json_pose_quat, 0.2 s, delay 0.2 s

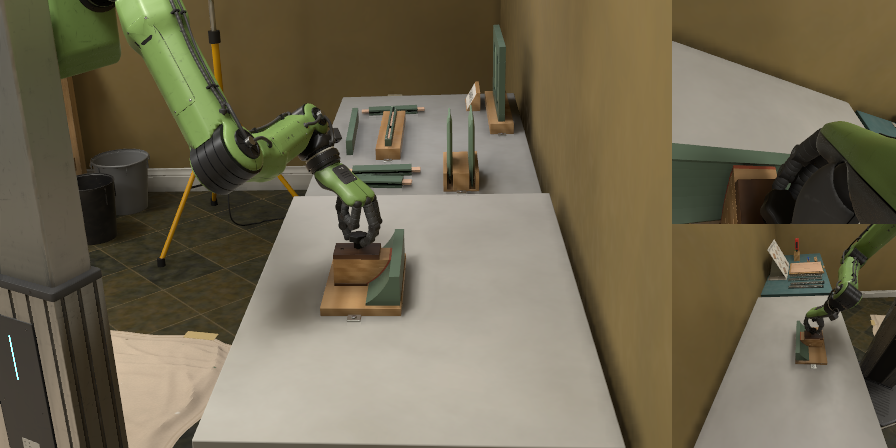R 290 -431 104, 0 1 -100, -15 -99 -1, 27, tips 14 26 124, 24 68 125, 6 68 125, -10 42 56. Base. Camera -1076 -1287 771, 78 51 -37, 53 -84 -5
{"arm": {"position": [0.290, -0.431, 0.104], "rotation": [0.003, -0.997, 0.074, -0.002], "gripper": 0.027, "thumb": [0.014, 0.026, 0.124], "index": [0.024, 0.068, 0.125], "middle": [0.006, 0.068, 0.125], "ring": [-0.010, 0.042, 0.056]}, "base": [0.000, 0.000, 0.000]}

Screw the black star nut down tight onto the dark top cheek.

{"arm": {"position": [0.290, -0.434, 0.104], "rotation": [-0.001, -0.991, 0.132, 0.000], "gripper": 0.012, "thumb": [0.018, 0.041, 0.121], "index": [0.023, 0.062, 0.123], "middle": [0.006, 0.062, 0.123]}}
